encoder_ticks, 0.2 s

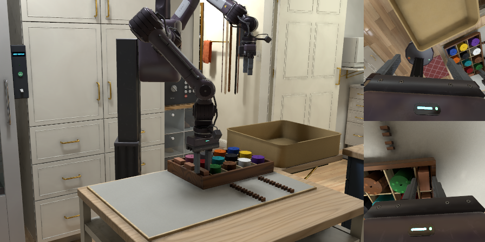R joints 46 110 -93 111 -43 -1 -33, 209 -528 69, 0 1 -100, -84 -54 0, 34. L joints 151 -8 -134 96 -27 55 -159, 441 -56 373, 0 0 -100, 0 -100 0, 110. Torso joints 886. Base. Camera 108 -1868 523, 2 98 -21, 100 -2 1
2573,3295,991,3309,1555,2032,1675,34,3766,1961,520,3146,1738,2668,243,110,886,0,0,2048

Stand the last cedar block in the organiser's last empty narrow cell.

2574,3298,994,3310,1552,2034,1675,34,3766,1961,520,3146,1738,2668,243,110,886,0,0,2048
